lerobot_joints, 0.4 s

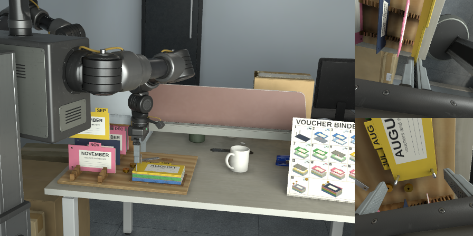R joints 88 11 -113 83 -66 0 55, 546 -108 856, 2 1 -100, -95 -30 -2, 110. L joints 111 15 -107 121 -67 11 -56, 421 87 1027, -1 -5 -100, -95 -31 2, 3. Torso joints 776. Base. Camera -981 -973 1489, 87 41 -27, 43 -90 3
{"right_j1.pos": 87.9, "right_j2.pos": 10.8, "right_j3.pos": -113.2, "right_j4.pos": 82.9, "right_j5.pos": -65.6, "right_j6.pos": 0.0, "right_j7.pos": 55.0, "right_grip.pos": 100, "left_j1.pos": 110.7, "left_j2.pos": 14.7, "left_j3.pos": -107.3, "left_j4.pos": 121.1, "left_j5.pos": -66.8, "left_j6.pos": 10.9, "left_j7.pos": -56.1, "left_grip.pos": 3, "t1.pos": 775.7, "forward.pos": 0.0, "left.pos": 0.0, "turn_left.pos": 0.0}

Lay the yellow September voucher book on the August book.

{"right_j1.pos": 95.2, "right_j2.pos": 18.1, "right_j3.pos": -112.0, "right_j4.pos": 104.1, "right_j5.pos": -62.7, "right_j6.pos": -11.9, "right_j7.pos": 58.7, "right_grip.pos": 100, "left_j1.pos": 107.6, "left_j2.pos": 23.4, "left_j3.pos": -106.8, "left_j4.pos": 108.4, "left_j5.pos": -63.0, "left_j6.pos": 22.8, "left_j7.pos": -67.1, "left_grip.pos": 0, "t1.pos": 769.7, "forward.pos": 0.0, "left.pos": 0.0, "turn_left.pos": 0.0}
